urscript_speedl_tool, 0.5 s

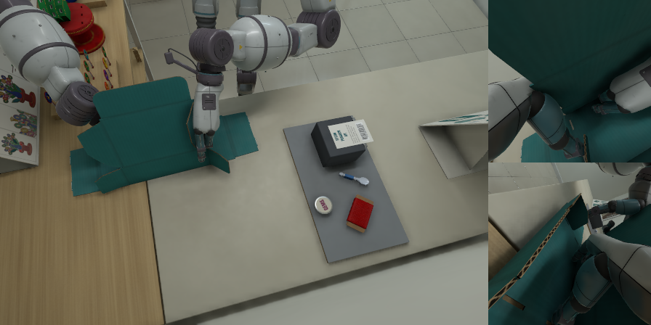R -227 795 342, 17 83 -53, 96 -3 27, 83, tips 21 -14 150, 22 123 154, 9 55 93. L -99 736 396, -19 98 -9, -19 5 98, 71, tips 21 5 152, 21 -119 154, 8 -54 93. Base. Camera 1633, 4 92 40, 100 -4 0

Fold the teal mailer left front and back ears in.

speedl(in_tool([0.000, 0.000, 0.000, 0.00, 0.00, 0.00]), a=5) # right
rq_move(110) # right
set_thumb([0.000, 0.000, 0.000]) # right
set_index([0.001, -0.007, 0.002]) # right
set_middle([0.000, 0.000, 0.000]) # right
speedl(in_tool([-0.113, -0.001, -0.098, -0.01, -0.01, 0.34]), a=5) # left
rq_move(211) # left
set_thumb([0.001, -0.081, 0.001]) # left
set_index([0.004, 0.076, 0.000]) # left
set_middle([0.000, 0.001, -0.011]) # left
set_base([0.000, 0.000, 0.002])
